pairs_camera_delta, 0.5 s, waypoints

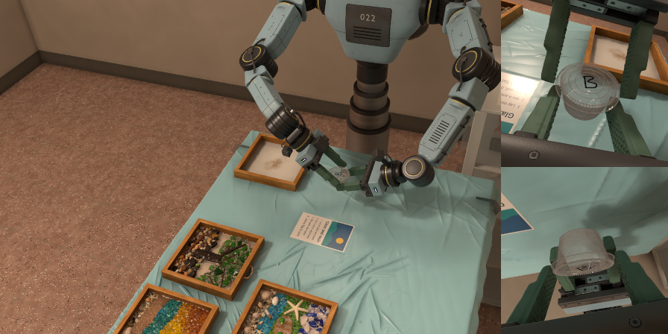R 240 15 1518, 74 64 18, 36 -62 70, 66. L 256 36 1528, -83 12 55, 37 -63 69, 50. Camera 1124, -8 -75 -65

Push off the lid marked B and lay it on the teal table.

R: position x=+0 y=-7 z=-4 rotation rx=-8.4 ry=-1.6 rz=+2.7 grip=-6 | L: position x=+0 y=+0 z=+1 rotation rx=+0.5 ry=-0.2 rz=+0.0 grip=-6
